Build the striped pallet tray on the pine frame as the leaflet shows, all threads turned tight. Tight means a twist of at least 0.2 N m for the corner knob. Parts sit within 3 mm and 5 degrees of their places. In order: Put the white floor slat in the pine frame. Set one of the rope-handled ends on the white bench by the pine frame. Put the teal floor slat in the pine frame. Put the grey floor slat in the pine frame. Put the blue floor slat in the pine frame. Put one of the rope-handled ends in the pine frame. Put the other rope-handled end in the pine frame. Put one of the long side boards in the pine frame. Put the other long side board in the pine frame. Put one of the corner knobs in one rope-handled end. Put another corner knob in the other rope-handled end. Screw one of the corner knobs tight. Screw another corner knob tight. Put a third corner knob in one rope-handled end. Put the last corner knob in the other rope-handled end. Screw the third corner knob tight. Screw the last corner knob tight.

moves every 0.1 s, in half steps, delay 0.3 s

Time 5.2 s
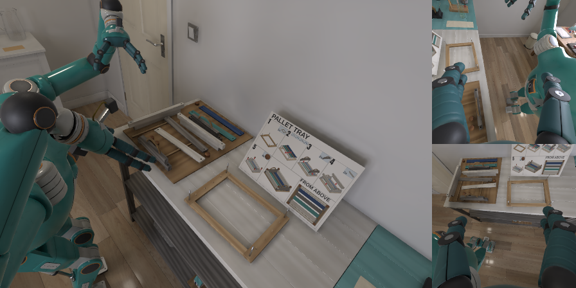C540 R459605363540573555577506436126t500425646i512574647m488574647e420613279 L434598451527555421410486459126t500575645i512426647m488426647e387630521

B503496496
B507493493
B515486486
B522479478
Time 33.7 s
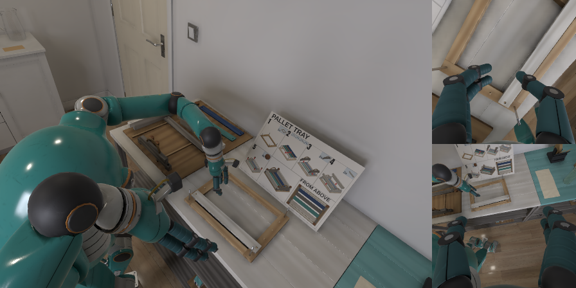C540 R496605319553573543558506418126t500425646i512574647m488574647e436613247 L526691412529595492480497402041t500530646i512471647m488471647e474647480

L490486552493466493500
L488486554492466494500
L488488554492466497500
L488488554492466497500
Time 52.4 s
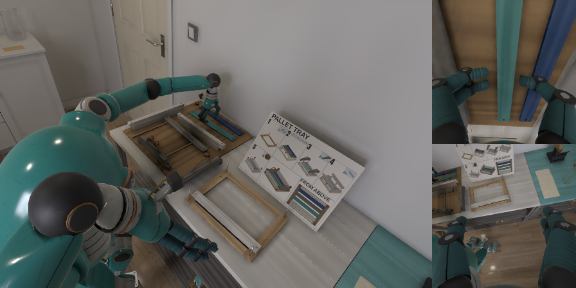C540 R496605319553573543557506418126t500425646i512574647m488574647e436613247 L514705535501600500569499572045t500532630i512469630m488469630e443650508

hold
hold
hold
hold
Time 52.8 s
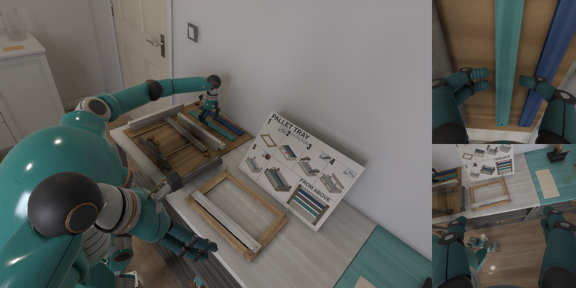C540 R496605319553573543558506418126t500425646i512574647m488574647e436613247 L514706536500600500568500573045t500532630i512469630m488469630e444650508

L500502500
L501506501
L503510500
L501512499500500497500
L500512500
L501510501
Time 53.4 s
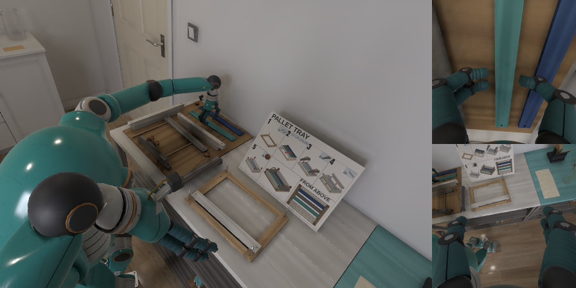C540 R496605319553573543557506418126t500425646i512574647m488574647e436613247 L514707536500600500568500573045t500532630i512469630m488469630e444651508

L501510499
L501510499
L500510500
L500512500
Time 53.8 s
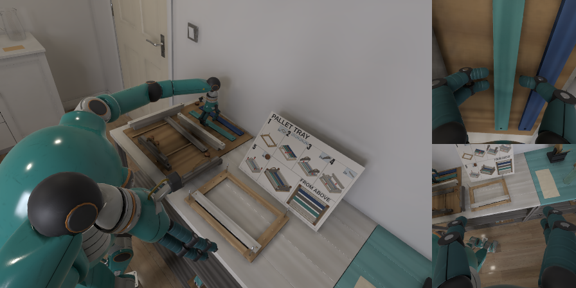C540 R496605319553573543557506418126t500425646i512574647m488574647e436613247 L514710536501600500568499573045t500532630i512469630m488469630e444652508

L500512500
L500510500
L499508501
L500500500m500500501
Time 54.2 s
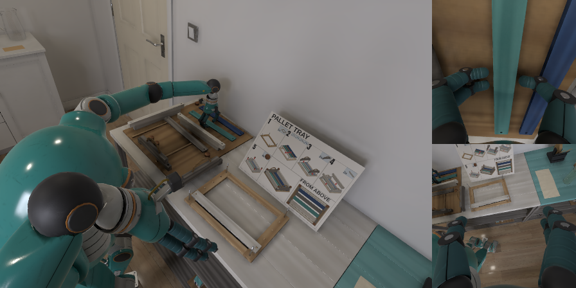C540 R496605319553573543557506418126t500425646i512574647m488574647e436613247 L514712535501600500568499573045t500532630i512469630m488469630e444653507

Li500500501
hold
hold
hold
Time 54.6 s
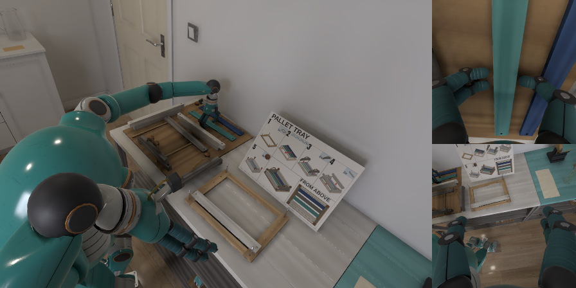C540 R496605319553573543557506418126t500425646i512574647m488574647e436613247 L514712535501600500568499573045t500532630i512469630m488469630e444653507

hold
Lt500494500i500505500m500505500
hold
Lt500494500i500505500m500505500
Li500505500m500505500
Lt500498500i500505500m500505500
Lt500503499i500502500m500502500
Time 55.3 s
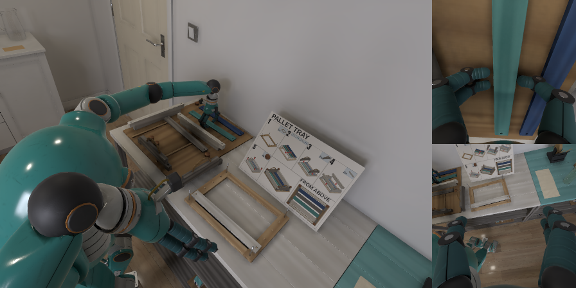C540 R496605319553573543557506418126t500425646i512574647m488574647e436613247 L514712535501600500568499573039t500528630i512472630m488472631e444653507

Lt500499498i500502499m500502499
Lt500494497i500504498m500504498
Lt500490496i500506497m500506497
hold
L500494500t500491497i500508498m500508498
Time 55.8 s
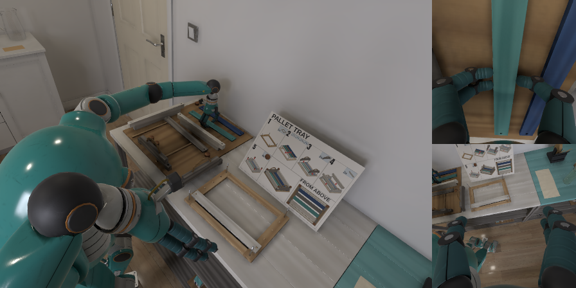C540 R496605319553573543557506418126t500425646i512574647m488574647e436613247 L514712535501600500568499573034t500527629i512476630m488476630e444653507

L500486500
L500478500m500508498
L500470500t500491496
L500468500
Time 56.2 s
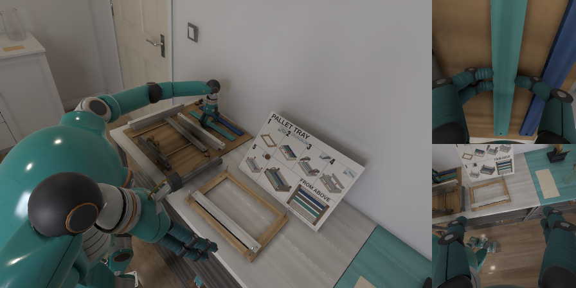C540 R496605319553573543557506418126t500425646i512574647m488574647e436613247 L514712535501600500568499573031t500525629i512477630m488477630e444653507

L500472500
L500480500
Lt500489495m500507497
hold
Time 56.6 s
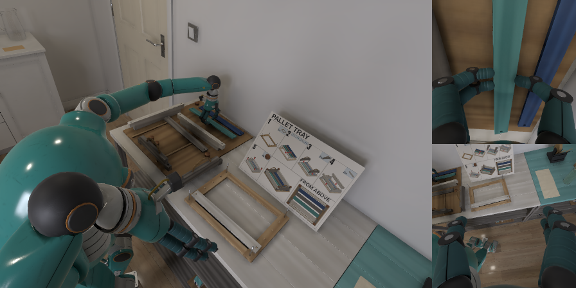C540 R496605319553573543557506418126t500425646i512574647m488574647e436613247 L514706536501600500568499573030t500525630i512478630m488478630e444650508

hold
L499486484504500496500
L497472466509500492500
L495458446511500486500
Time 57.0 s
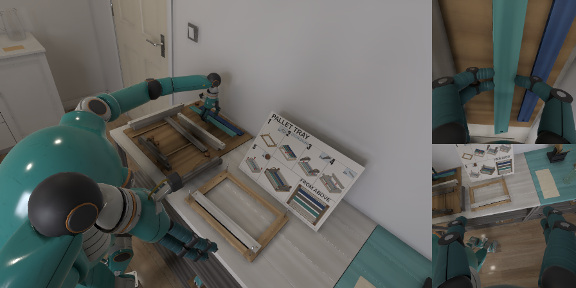C540 R496605319553573543557506418126t500425646i512574647m488574647e436613247 L514704536501600500568499573030t500525630i512478630m488478630e443649508

L492454429514500480500
L492458415516500476500
L492468404514502475500
L495476398510502476500
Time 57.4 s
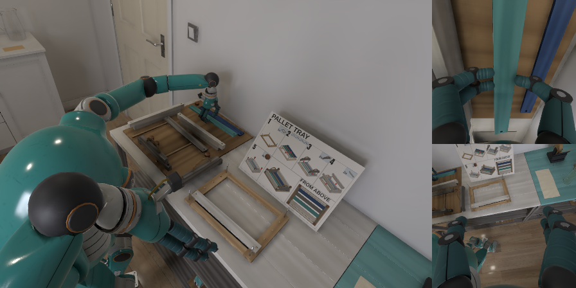C540 R496605319553573543558506418126t500425646i512574647m488574647e436613247 L514698529508600506568490573030t500525630i512478630m488478630e436648512

L498482398506502477500
L501484398502502482500
L504484401499502487500
L507484401496502490500
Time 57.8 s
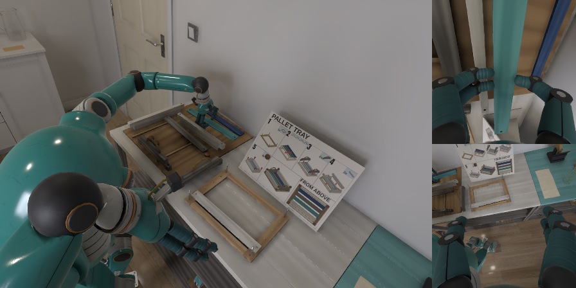C540 R496605319553573543558506418126t500425646i512574647m488574647e436613247 L512690509526595517564470570030t500525630i512478630m488478630e425645516

L509484401493502493500
L512484401490502496500
L514484403489504497500
L515484401490504498500
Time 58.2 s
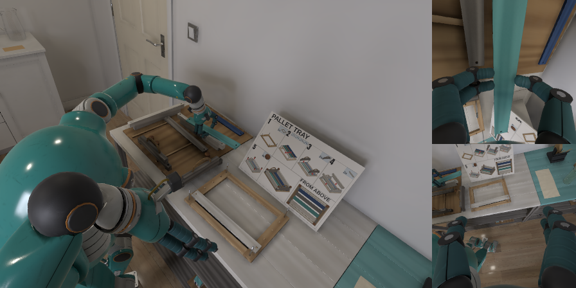C540 R496605319553573543557506418126t500425646i512574647m488574647e436613247 L513687487537591517561462570030t500525630i512478630m488478630e428647515

L516484403490502498500
L521484404490502498500
L523484404489502500500
L526484404490502504500e573498448
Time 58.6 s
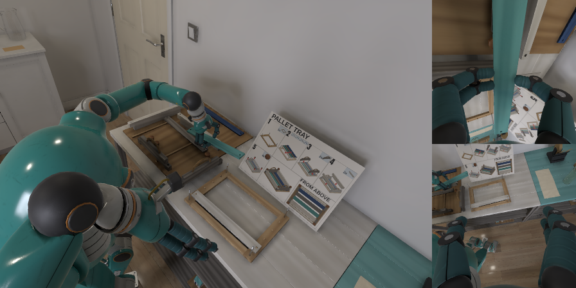C540 R496605319553573543557506418126t500425646i512574647m488574647e436613247 L516683464540591509562466571030t500525630i512478630m488478630e441652509

L528486405493504507500e573474445
L531488406493502513500e574466438
L533494406494502520500e573460429
L536504406496502524500e570468417
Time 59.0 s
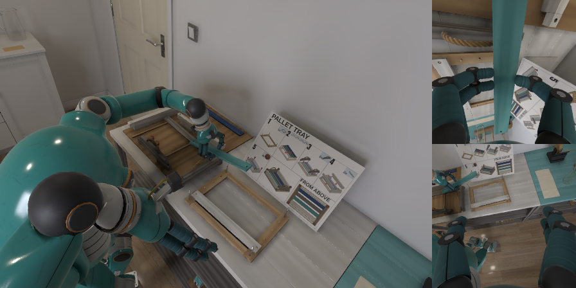C540 R496605319553573543557506418126t500425646i512574647m488574647e436613247 L520679442539592502563472573030t500525630i512478630m488478630e457653498

L539514408496500527500
L536540420497500525500
L533558431497502523500
L527574442497502520500
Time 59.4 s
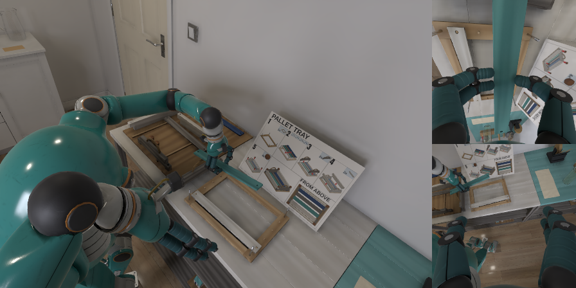C540 R496605319553573543557506418126t500425646i512574647m488574647e436613247 L527678421526597498567483572030t500525630i512478630m488478630e473645482

L522576454498500516500
L517572463500500511500
L514562475500500508500
L509548483500500506500
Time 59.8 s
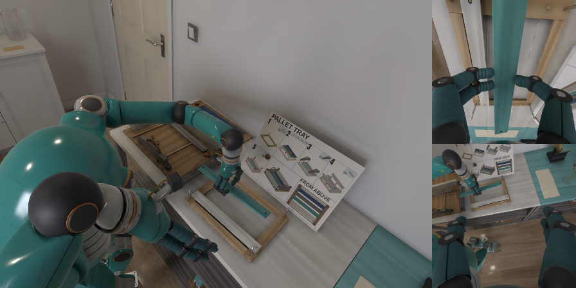C540 R496605319553573543557506418126t500425646i512574647m488574647e436613247 L534690405507600496569498572030t500525630i512478630m488478630e482648463

L504536490
L503518494
hold
hold
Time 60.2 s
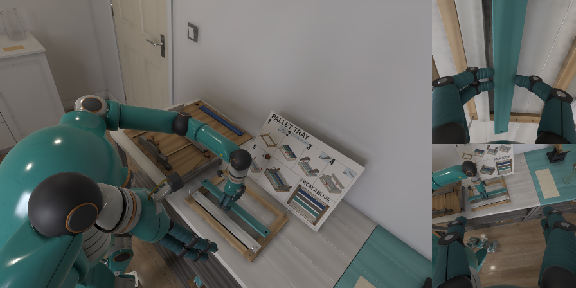C540 R496605319553573543557506418126t500425646i512574647m488574647e436613247 L536704399499600497569503572030t500525630i512478630m488478630e484654453

L500500503
hold
hold
hold
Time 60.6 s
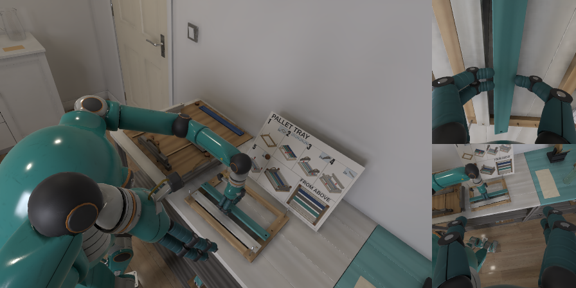C540 R496605319553573543557506418126t500425646i512574647m488574647e436613247 L537707398499600496569503572030t500525630i512478630m488478630e484655453

L499502499501500499500
L500506497503500494500
L500508497503500494500
L501506499
L500504500
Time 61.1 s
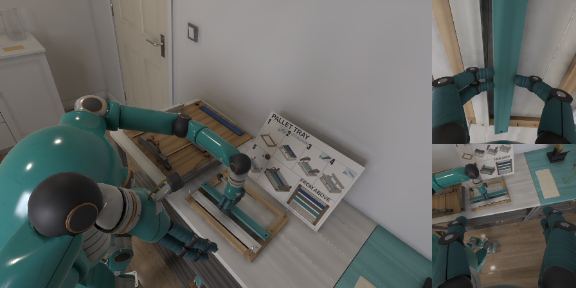C540 R496605319553573543557506418126t500425646i512574647m488574647e436613247 L537707398500600497569502572030t500525630i512478630m488478630e483655453

L499502501
L499502501
hold
L499502499499500499500
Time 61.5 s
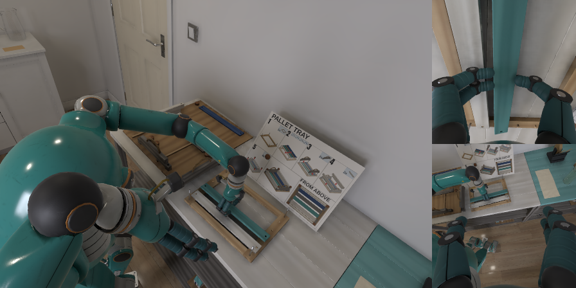C540 R496605319553573543557506418126t500425646i512574647m488574647e436613247 L537708398502600498569500572030t500525630i512478630m488478630e483655453

L500502497
L501502499
L500504500
L500504503501500501500
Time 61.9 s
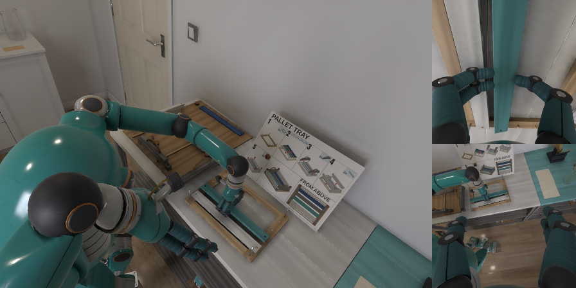C540 R496605319553573543557506418126t500425646i512574647m488574647e436613247 L536709398503600498569500572029t500525630i512478630m488478630e483656453

L501504501
hold
L500502500
L500504500501500501500
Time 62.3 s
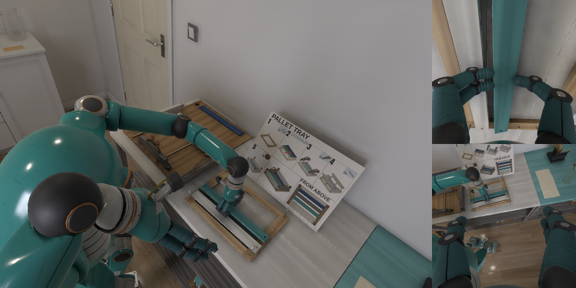C540 R496605319553573543557506418126t500425646i512574647m488574647e436613247 L537710398502600498569500572030t500525630i512478630m488478630e483656453

L500506500
L500506500501500501500
hold
hold
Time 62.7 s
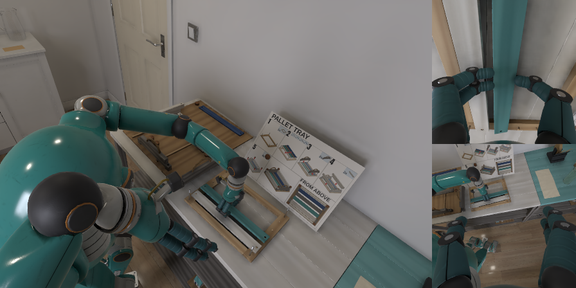C540 R496605319553573543557506418126t500425646i512574647m488574647e436613247 L537710398502600499569499572030t500525630i512478630m488478630e483656452

hold
hold
hold
L500500500500500500500
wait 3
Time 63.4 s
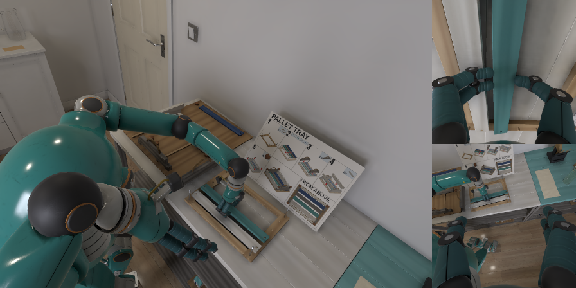C540 R496605319553573543557506418126t500425646i512574647m488574647e436613247 L537710398502600499569499572030t500524630i512477630m488477630e483656452

L500502500t500493497i500505499m500504499
L500504500t500499500i500501500m500501500
L500506500t500501500i500499500m500499500
Lt500503500i500497500m500497500
Lt500504500i500496500m500496500
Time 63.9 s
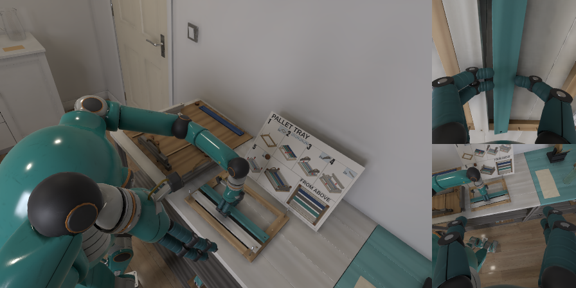C540 R496605319553573543557506418126t500425646i512574647m488574647e436613247 L537710398502600500569499572030t500524630i512477630m488477630e483656452

Lt500507500i500493500m500493500
Lt500510505i500482510m500483510
Lt500514513i500473518m500473518
Lt500525515i500463516m500463516
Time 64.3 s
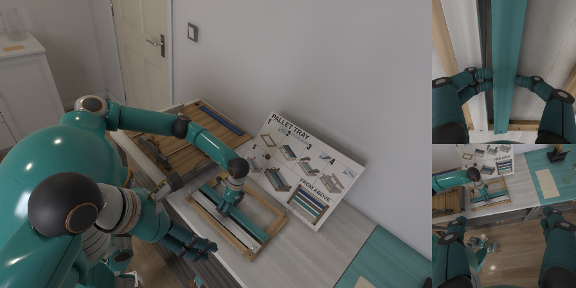C540 R496605319553573543557506418126t500425646i512574647m488574647e436613247 L537710398502600499569499572035t500527630i512476630m488475630e483656452

Lt500527511i500455507m500455507
Lt500524504i500459498m500459498
Lt500516501i500473495
Lt500509499m500488495
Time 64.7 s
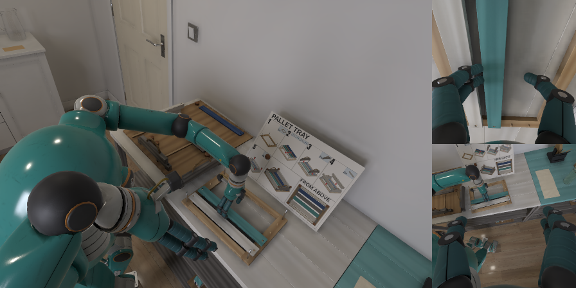C540 R496605319553573543558506418126t500425646i512574647m488574647e436613247 L537708399502600498569500572079t500548643i512452646m488452647e483655452

L501502501t500508499i500495498m500494497
L500494503t500510497i500497498m500495497
L499474504500502500500t500511497i500498498m500497498
L496454510499508496500t500512497i500499499m500498499
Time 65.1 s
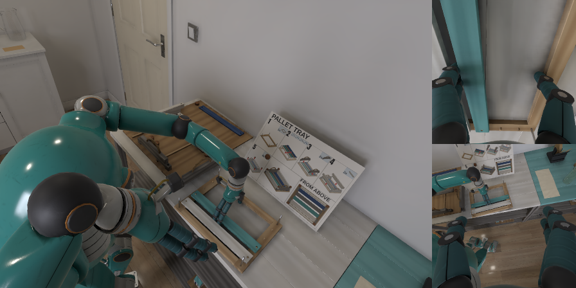C540 R496605319553573543557506418126t500425646i512574647m488574647e436613247 L537710398502600499569500572123t500563647i512423645m488423645e483656452

L487444518497518489500t500511496i500499499m500498498
L477452528497526486500t500511496i500499499m500498498
L476464535499530484500i500499499m500498498
L474472537500532483500t500509497i500498499m500497498
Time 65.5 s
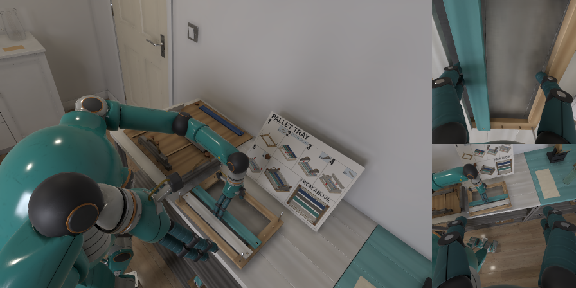C540 R496605318553573543558506418126t500425646i512574647m488574647e436613247 L536704400504600499572497569122t500567647i512427646m488427646e483654454

L476474535500532483500i500498499m500496498
L476474535502532484500
L473474538504532484500i500497498m500495498
L474474539507532485500t500506498
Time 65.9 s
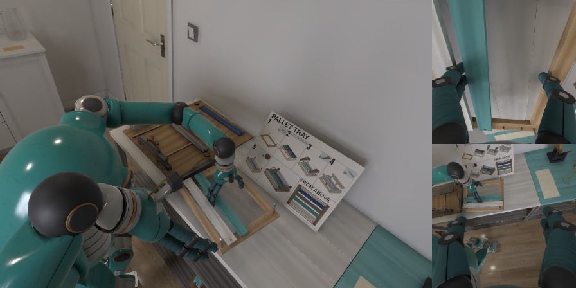C540 R496605319553573543558506418126t500425646i512574647m488574647e436613247 L531696407517598497585487550122t500570645i512431647m488431647e479651468

L476474538509532486500t500501500i500500499m500499500
L476476538510532487500t500494502i500502501m500503501
L474476539511532489500t500493502i500503501m500504501
L474476539513532490500m500504501
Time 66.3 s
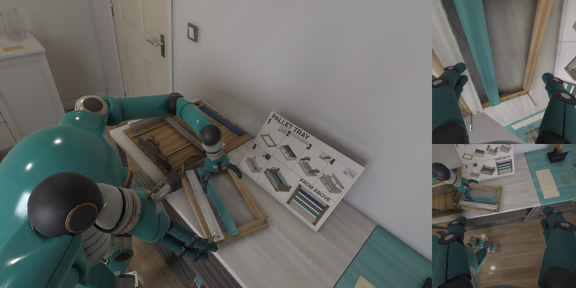C540 R496605319553573543558506418126t500425646i512574647m488574647e436613247 L526690416529596495593474527126t500576643i512429645m488428645e473649481

L474476539516532490500m500502501
L476478538516532493500
L476480538517532494500
L474484539518532496500
